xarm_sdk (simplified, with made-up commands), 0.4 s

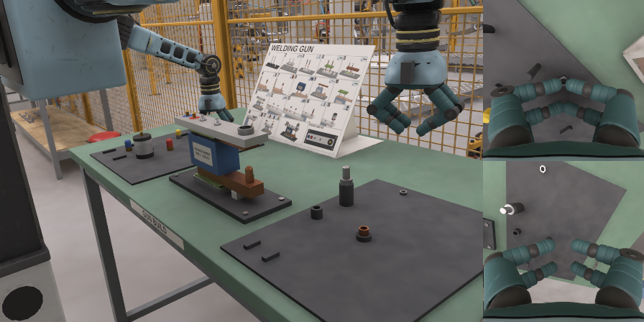R 461 -383 165, 0 0 -100, 32 -95 0, 18, tips 19 -17 109, 19 17 109, -19 17 109, -19 -16 109. L 559 399 2, 0 0 -100, 67 -75 0, 3, tips 19 10 108, 19 -10 108, -19 -6 108, -19 6 108. Base. Camera -129 -778 381, 52 79 -33, 81 -58 -9
right.set_servo_cartesian([460.9, -383.0, 165.2, -180.0, -0.1, 18.6])
right.set_gripper_position(134)
right.move_thumb(18.9, -17.1, 109.1)
right.move_index(18.6, 16.7, 109.2)
right.move_middle(-18.6, 17.3, 109.3)
right.move_ring(-18.6, -16.5, 109.1)
left.set_servo_cartesian([559.4, 398.6, 1.9, -179.9, 0.0, 41.8])
left.set_gripper_position(26)
left.move_thumb(18.6, 9.9, 108.0)
left.move_index(18.6, -9.8, 107.9)
left.move_middle(-18.6, -6.3, 107.7)
left.move_ring(-18.6, 6.5, 107.8)
base.move(0.0, 0.0, 0.0)

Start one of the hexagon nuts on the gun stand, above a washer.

right.set_servo_cartesian([460.7, -382.9, 165.4, -179.9, -0.1, 18.5])
right.set_gripper_position(136)
right.move_thumb(18.9, -17.3, 109.2)
right.move_index(18.6, 16.9, 109.5)
right.move_middle(-18.6, 17.2, 109.6)
right.move_ring(-18.6, -16.8, 109.4)
left.set_servo_cartesian([533.6, 355.8, 48.7, -179.8, -0.1, 53.9])
left.set_gripper_position(0)
left.move_thumb(18.6, 8.6, 107.0)
left.move_index(18.6, -7.5, 106.0)
left.move_middle(-18.6, -4.1, 106.4)
left.move_ring(-18.6, 4.7, 106.1)
base.move(0.0, -0.1, 0.0)
